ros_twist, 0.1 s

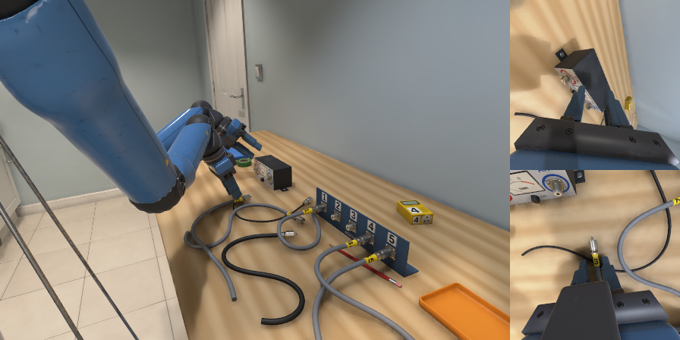R 500 190 891, 37 -5 -93, -12 -99 0, 27. L 654 299 964, 63 -42 -65, 34 -61 72, 36. Base. Camera 92 -556 1262, 51 79 -34, 82 -56 -5

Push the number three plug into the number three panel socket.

right_twist: {linear: {x: -0.004, y: 0.000, z: -0.061}, angular: {x: 0.00, y: 0.00, z: 0.00}}
right_gripper: {position: 0.027}
left_twist: {linear: {x: 0.000, y: 0.000, z: 0.000}, angular: {x: 0.00, y: 0.00, z: 0.00}}
left_gripper: {position: 0.036}
cmd_vel: {linear: {x: 0.000, y: 0.000}, angular: {z: 0.00}}
